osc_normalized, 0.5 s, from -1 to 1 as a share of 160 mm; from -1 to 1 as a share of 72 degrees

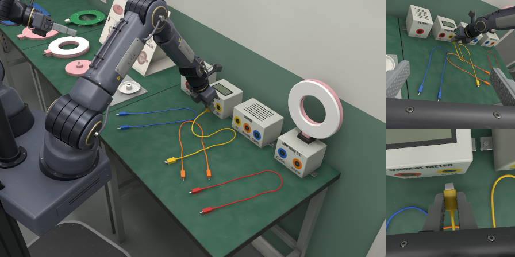R 621 -256 65, 39 -12 -91, -29 -96 0, 16. L 372 143 345, 58 -70 -41, -57 -72 40, 110. Base. Camera -419 -875 934, 65 43 -63, 57 -82 2

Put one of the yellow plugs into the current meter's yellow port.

[0.089, -0.031, -0.050, 0.000, 0.000, 0.000, 1.00, 0.000, 0.000, 0.000, 0.000, 0.000, 0.000, -1.00, 0.000, 0.000, 0.000]
